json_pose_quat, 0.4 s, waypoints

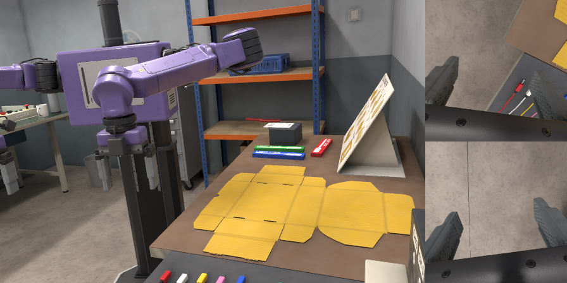R 506 -171 161, 0 0 -100, 0 100 0, 94. L 507 169 161, 0 0 -100, 0 100 0, 94. Base. Camera 1199 464 443, -95 -14 -27, -12 99 -9
{"right": {"position": [0.506, -0.171, 0.161], "rotation": [0.000, 0.000, -1.000, 0.000], "gripper": 0.094}, "left": {"position": [0.507, 0.169, 0.161], "rotation": [0.000, 0.000, -1.000, 0.000], "gripper": 0.094}, "base": [0.000, 0.000, 0.000]}

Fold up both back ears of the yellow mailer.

{"right": {"position": [0.505, -0.170, 0.162]}, "left": {"position": [0.506, 0.169, 0.162]}, "base": [0.101, 0.000, -0.001]}
